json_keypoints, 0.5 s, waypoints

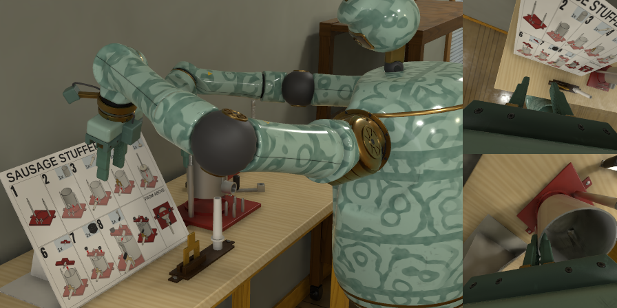R 600 -60 145, -10 5 -99, -49 -87 0, 4. L 460 401 294, 30 -16 -94, 7 -98 19, 40. Base. Camera -365 1354 727, 49 -82 -31, -86 -51 0
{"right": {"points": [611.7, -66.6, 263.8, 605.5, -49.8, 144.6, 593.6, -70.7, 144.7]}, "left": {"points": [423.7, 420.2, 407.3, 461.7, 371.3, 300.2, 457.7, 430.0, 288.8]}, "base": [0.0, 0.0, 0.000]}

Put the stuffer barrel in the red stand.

{"right": {"points": [611.7, -66.4, 253.6, 603.7, -52.5, 134.3, 593.8, -69.9, 134.6]}, "left": {"points": [422.9, 419.9, 407.7, 461.0, 371.0, 300.7, 457.1, 429.7, 289.2]}}
